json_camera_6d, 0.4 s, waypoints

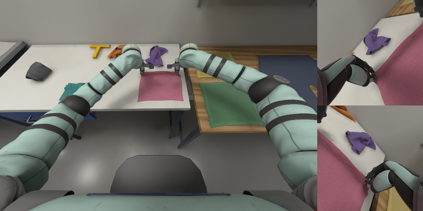R 109 -204 636, 0 48 88, -3 -88 48, 0, tips 14 36 102, 18 47 104, 3 45 103. L -97 -200 634, 0 48 88, 2 88 -48, 0, tips 14 -38 102, 18 -49 105, 3 -44 103. Base. Head 0 50. Camera 1304, 0 -49 -87
{"right": {"position": [0.109, -0.204, 0.636], "rotation": [-1.000, 0.025, -0.015, -0.029, -0.877, 0.479], "gripper": 0.000, "thumb": [0.014, 0.036, 0.102], "index": [0.018, 0.047, 0.104], "middle": [0.003, 0.045, 0.103]}, "left": {"position": [-0.097, -0.200, 0.634], "rotation": [1.000, -0.018, 0.010, 0.020, 0.877, -0.481], "gripper": 0.000, "thumb": [0.014, -0.038, 0.102], "index": [0.018, -0.049, 0.105], "middle": [0.003, -0.044, 0.103]}, "base": [0.000, 0.000, 0.000], "head": [-0.001, 0.873]}

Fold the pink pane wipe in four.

{"right": {"position": [0.109, -0.196, 0.605], "rotation": [-1.000, 0.025, -0.014, -0.028, -0.908, 0.418], "gripper": 0.000, "thumb": [0.014, 0.049, 0.097], "index": [0.017, 0.037, 0.100], "middle": [0.003, 0.043, 0.102]}, "left": {"position": [-0.097, -0.192, 0.603], "rotation": [1.000, -0.018, 0.008, 0.020, 0.911, -0.413], "gripper": 0.000, "thumb": [0.015, -0.049, 0.097], "index": [0.017, -0.038, 0.100], "middle": [0.003, -0.042, 0.103]}, "base": [0.000, 0.000, 0.000], "head": [0.000, 0.873]}
